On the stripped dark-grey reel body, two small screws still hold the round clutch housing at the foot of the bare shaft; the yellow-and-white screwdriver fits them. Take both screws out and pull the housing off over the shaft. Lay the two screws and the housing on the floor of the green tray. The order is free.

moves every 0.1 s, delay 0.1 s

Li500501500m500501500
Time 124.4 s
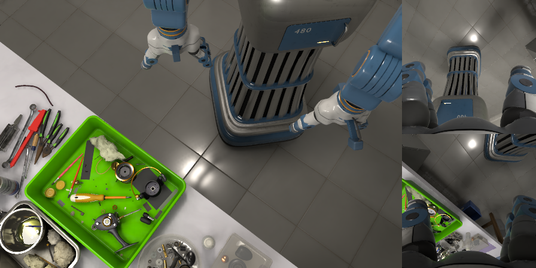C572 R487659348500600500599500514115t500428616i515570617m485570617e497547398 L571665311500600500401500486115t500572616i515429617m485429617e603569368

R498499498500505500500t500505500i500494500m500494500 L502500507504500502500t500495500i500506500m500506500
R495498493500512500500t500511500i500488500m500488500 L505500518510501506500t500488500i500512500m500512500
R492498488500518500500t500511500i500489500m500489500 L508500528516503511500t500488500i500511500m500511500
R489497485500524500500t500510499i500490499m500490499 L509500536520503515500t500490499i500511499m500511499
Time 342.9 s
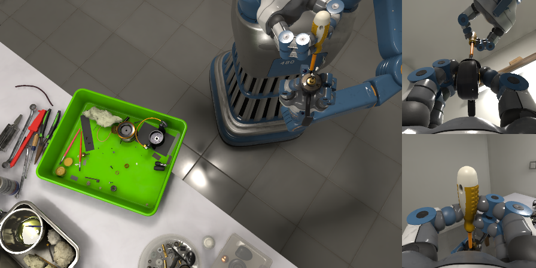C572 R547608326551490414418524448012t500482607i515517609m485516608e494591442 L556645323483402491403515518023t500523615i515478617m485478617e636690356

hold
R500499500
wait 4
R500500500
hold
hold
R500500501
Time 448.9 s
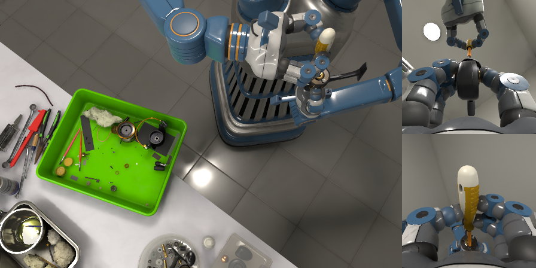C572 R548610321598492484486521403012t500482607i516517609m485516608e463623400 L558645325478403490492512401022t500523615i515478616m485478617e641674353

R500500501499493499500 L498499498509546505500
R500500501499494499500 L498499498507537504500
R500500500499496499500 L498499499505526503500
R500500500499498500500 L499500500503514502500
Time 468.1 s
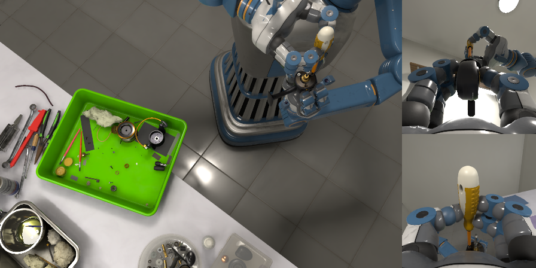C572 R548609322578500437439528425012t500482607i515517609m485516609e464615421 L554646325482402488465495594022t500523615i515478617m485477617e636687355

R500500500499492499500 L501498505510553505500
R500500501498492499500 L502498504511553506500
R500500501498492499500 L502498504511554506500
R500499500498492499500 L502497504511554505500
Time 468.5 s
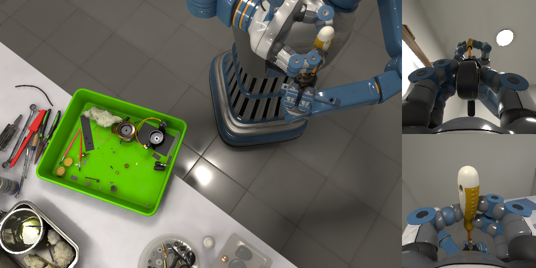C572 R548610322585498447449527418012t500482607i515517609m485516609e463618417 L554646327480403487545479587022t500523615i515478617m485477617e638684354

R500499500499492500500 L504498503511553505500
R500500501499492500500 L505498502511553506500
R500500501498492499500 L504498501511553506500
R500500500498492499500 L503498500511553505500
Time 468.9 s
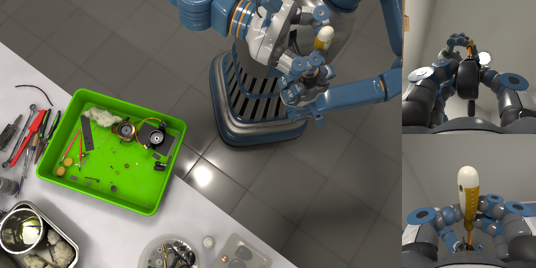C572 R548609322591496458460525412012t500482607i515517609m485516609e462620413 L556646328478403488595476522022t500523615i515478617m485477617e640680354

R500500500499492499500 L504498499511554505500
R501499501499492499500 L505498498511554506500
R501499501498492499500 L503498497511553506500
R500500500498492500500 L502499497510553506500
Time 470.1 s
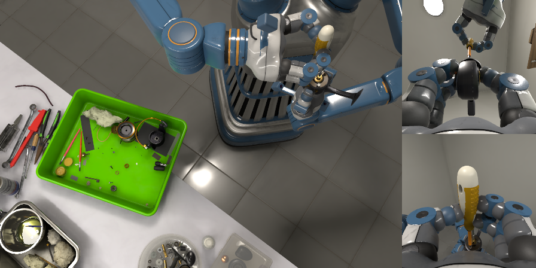C572 R548610322599490494496519402012t500482607i515517609m485516609e463627395 L558646324481402492441518421022t500523615i515478617m485477617e638674352

L499499500503514501500
R501499501
hold
hold
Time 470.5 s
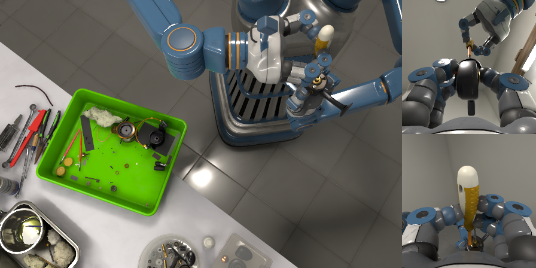C572 R548610322600490497499518402012t500482607i515517609m485516609e463627393 L558646323481402492423520440022t500523615i515478617m485477617e637674352

L500499501
hold
L500500501
hold
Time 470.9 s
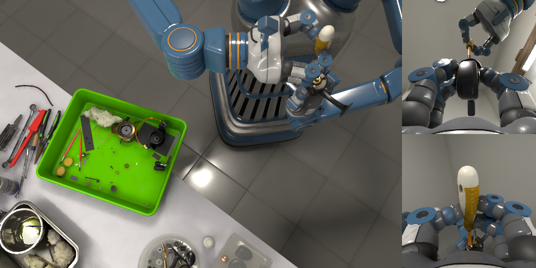C572 R548610322600490497499518402012t500482607i515517609m485516609e463627393 L558646324481402492423520439022t500523615i515478617m485478617e637674352

R501499501 L500500500
L501500500t500485492i491513492m507513493
hold
L500501501500501500500
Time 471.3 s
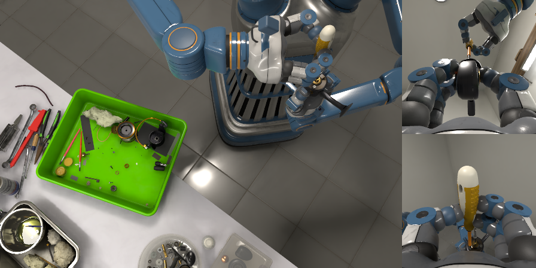C572 R548610322600490497499518402012t500482607i515517609m485516609e463627393 L558646323481402492423520439023t500523615i515478617m485478617e637674352

hold
L500500501
L501500501
L501501501
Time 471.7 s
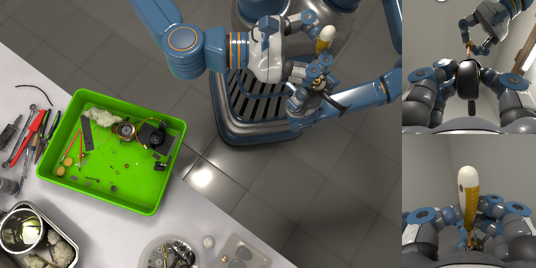C572 R548609322600490497499518402012t500482607i515517609m485516609e463627393 L558647324481402492423520440022t500523615i515478617m485478617e637674352

L500501500
L500501500
L500500501
hold
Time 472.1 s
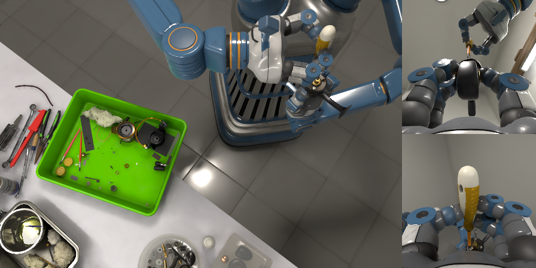C572 R548609322600490497499518402012t500482607i515517609m485516609e463627393 L558648324481402492423520440022t500523615i515478617m485478617e637675352

hold
R499498500
R498495500
R493491501
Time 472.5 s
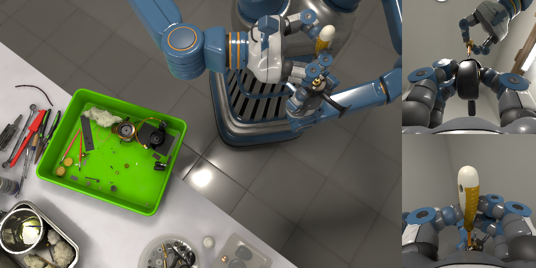C572 R548609322599490497499518402012t500482607i515517609m485516609e463627393 L558648324481402492423520440022t500523615i515478617m485478617e637675352

R486489503
R473489507500502500500
R463491510501505500500
R465494515503512501500
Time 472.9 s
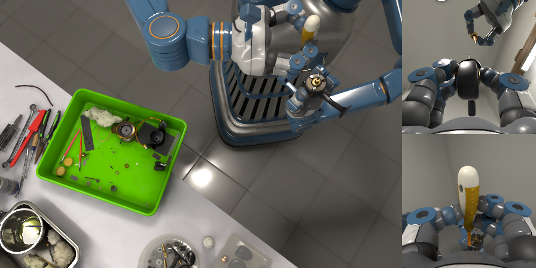C572 R539605324599491495497518402012t500482607i515517609m485516609e462626397 L558648324481402492423520440022t500523615i515478617m485478617e637675352

R472498518504520501500
R479501519505524502500
R481502518505525502500
R482503516505525502500
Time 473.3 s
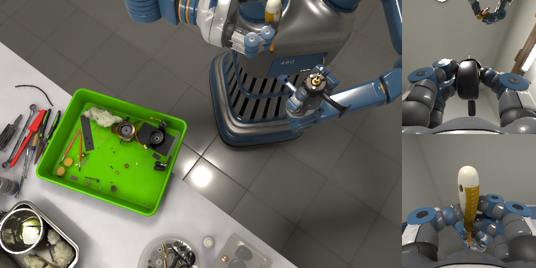C572 R527604331593494464466524409012t500482607i515517609m485516609e461621422 L558648324481402492423520440022t500523615i515478617m485478617e637675352

R482503516506524502500e516494559
R481504515507524502500
R479508513508524502500
R475516505512521501500
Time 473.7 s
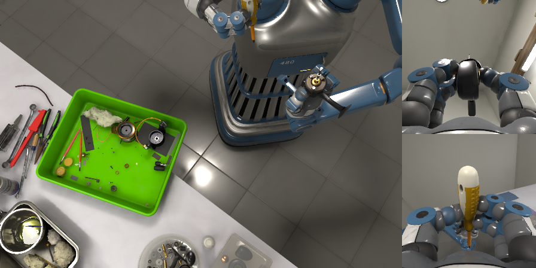C572 R519606338573502432435531431012t500482607i515517609m485516609e468618448 L558648324481402492423520440022t500523615i515478617m485478617e637675352

R470524496516518499500
R467531490519516498500
R467533488520516498500
R467534488520516498500
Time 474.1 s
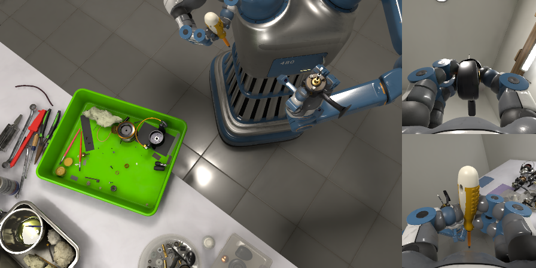C572 R506618336552521417420545461012t500482607i515517609m485516609e481608459 L558648324481402492423520440022t500523615i515478617m485478617e637675352

R467534488520515498500
R466534488521515497500
R466534488521516497500
R466533487520516498500
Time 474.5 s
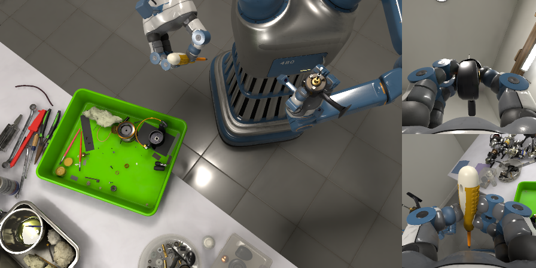C572 R491633331534545418417556497012t500482607i515517609m485516609e492595450 L558648324481402492423520440022t500523615i515478617m485478617e637675352

R466533487520515498500t500509494i500489492
R466534487521515498500
R467533487520516498500
R467533488520516498500
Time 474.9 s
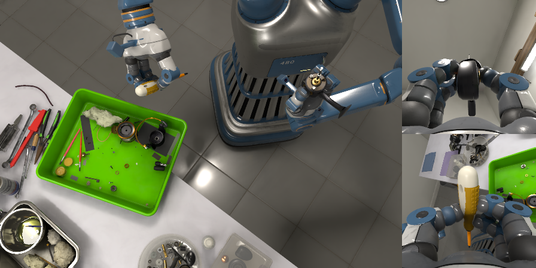C572 R476648325518569430423554533012t500482607i515517609m485516609e499586431 L558648324481402492423520440022t500523615i515478617m485478617e637675352

R466534488520515498500
R466534487520515498500
R466534487521516498500
R467533487521516498500
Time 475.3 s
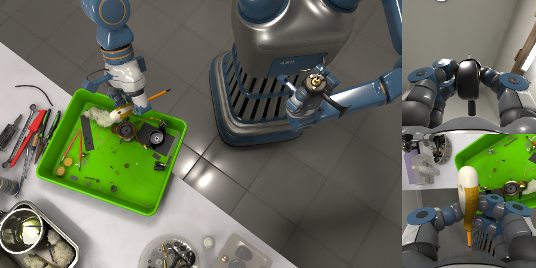C572 R461663319507587451436541565012t500482607i515517609m485516609e501586406 L558648324481402492423520440022t500523615i515478617m485478617e637675352

R466533487520515498500
R466533487520515498500
R466534487519515498500
R468536485517514499500
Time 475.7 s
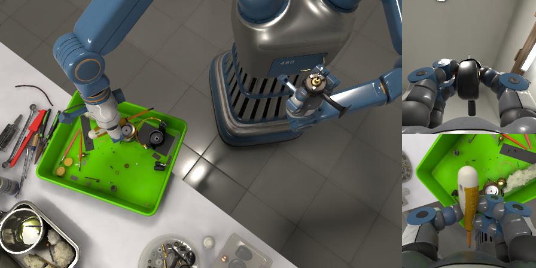C572 R446678313502598480456519588012t500482607i515517609m485516609e499599377 L558648324481402492423520440022t500523615i515478617m485478617e637675352

R469538484514511499500
R473541481509507499500
R478544480504503500500
R484543483 L500499501499500501500
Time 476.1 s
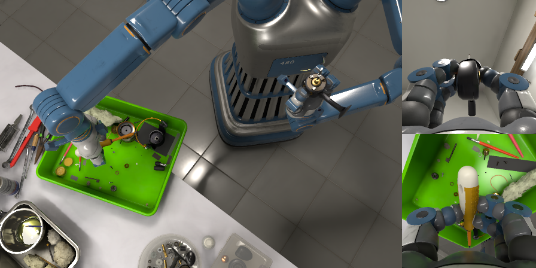C572 R433696305503600499469502595012t500482607i515517609m485516609e490628359 L558648324481402491423520440022t500523615i515478617m485478617e637675352

R490539487
R494533493
R498528497
R499521499
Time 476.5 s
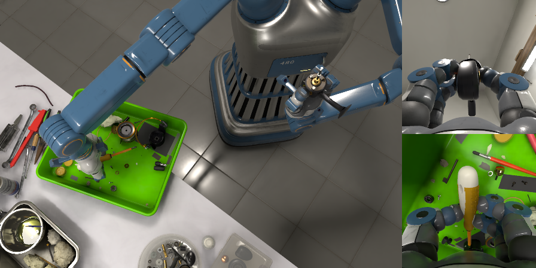C572 R429713301503600499469501595012t500482607i515517609m485516609e482652357 L558648324482402492422519440022t500523615i515478617m485478617e637675352

R499516499
R499511500
R500507500
hold
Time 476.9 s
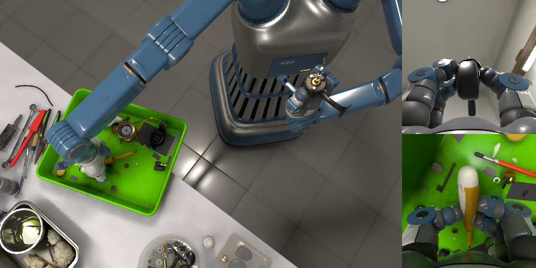C572 R429720301502600499469502595012t500482607i515517609m485516609e481657357 L558648324482402492422519440022t500523615i515478617m485478617e637675352

hold
hold
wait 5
R500501500
R500502500
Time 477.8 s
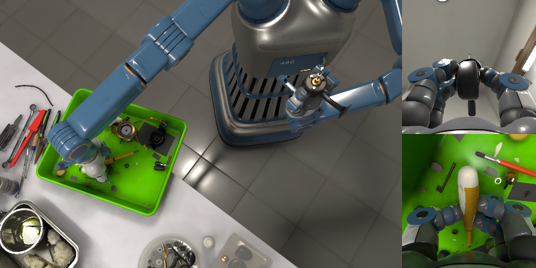C572 R429720300502600499469502595012t500482607i515517609m485516609e481657357 L558648324482402492422519440022t500523615i515478617m485478617e637675352

R500502501
R500502501
hold
Rt500507496i500492495m500494496
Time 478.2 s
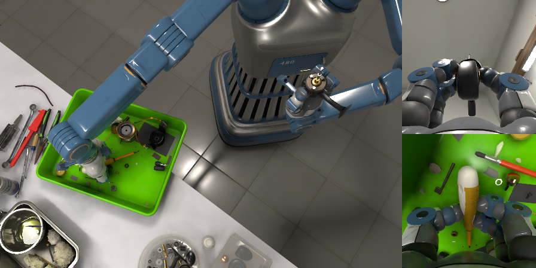C572 R429721300502600499469502595012t500482607i515517609m485516609e481658357 L558648324482402492422519440022t500523615i515478617m485478617e637675352

Rt500503499i500497499m500498499
Rt500499500i500501500m500501500
Rt500499499
Rt500498499i500501499m500502500
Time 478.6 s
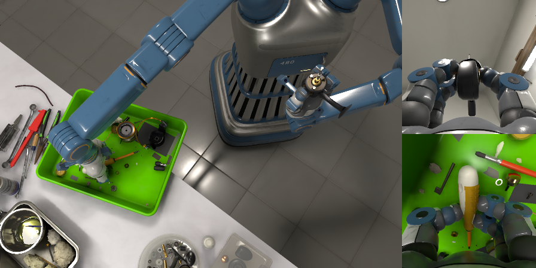C572 R429721300502600499469502595014t500481608i515518610m485516609e481658357 L558648324482402492422519440022t500523615i515478617m485478617e637675352

Rt500498499i500502499m500503500
Rt500496500i500504499m500505500
Rm500504500
Rt500498500m500503500
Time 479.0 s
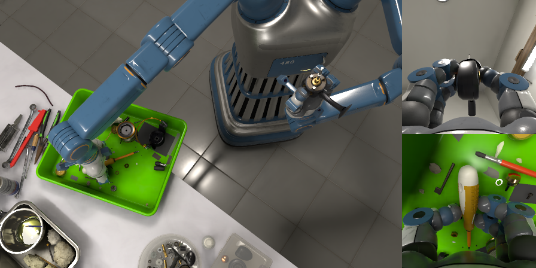C572 R429722300502600499469502595019t500478607i515520609m485519609e481658357 L558648324482402492422519440022t500523615i515478617m485478617e637675352

Rt500499500m500502500
Ri500501501
Rt500499501m500502501 Li492513493m509513493
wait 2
R500494500t500497500i500502500m500503500
